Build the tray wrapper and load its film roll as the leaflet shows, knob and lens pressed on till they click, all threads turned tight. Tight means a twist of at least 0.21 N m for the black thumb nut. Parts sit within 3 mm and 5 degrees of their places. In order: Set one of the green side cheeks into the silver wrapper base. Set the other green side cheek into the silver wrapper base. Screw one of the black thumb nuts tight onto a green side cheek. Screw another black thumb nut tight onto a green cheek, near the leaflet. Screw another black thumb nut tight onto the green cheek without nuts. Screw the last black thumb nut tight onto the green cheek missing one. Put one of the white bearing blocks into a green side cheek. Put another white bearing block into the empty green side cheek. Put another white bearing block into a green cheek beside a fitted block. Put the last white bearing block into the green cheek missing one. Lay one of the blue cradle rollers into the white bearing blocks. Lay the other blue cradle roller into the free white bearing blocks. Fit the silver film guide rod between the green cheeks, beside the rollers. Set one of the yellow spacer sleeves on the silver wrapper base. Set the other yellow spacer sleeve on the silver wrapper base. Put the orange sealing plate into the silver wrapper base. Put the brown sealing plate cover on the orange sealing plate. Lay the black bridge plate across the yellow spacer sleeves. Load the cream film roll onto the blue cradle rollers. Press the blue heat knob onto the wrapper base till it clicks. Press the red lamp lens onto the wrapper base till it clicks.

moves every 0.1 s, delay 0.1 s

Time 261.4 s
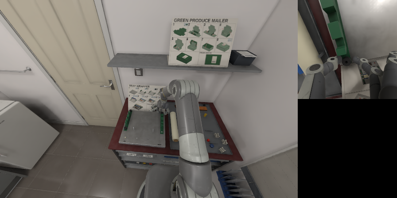C544 R535708413498600498407499537031t500471676i530621660m500526678r470622659e543574340

Ri500505496r500502499
Ri500503497
Ri500503497
hold
R500500500501499500500t500501500
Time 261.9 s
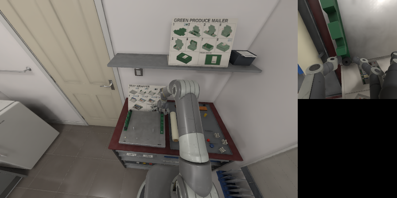C544 R535708413498600498407499537031t500471676i530624657m500526678r470625657e543574340

R501500502501487500500
R503499503500471501500
R503499502500464501500
R502499501501463501500
R500500499501463500500
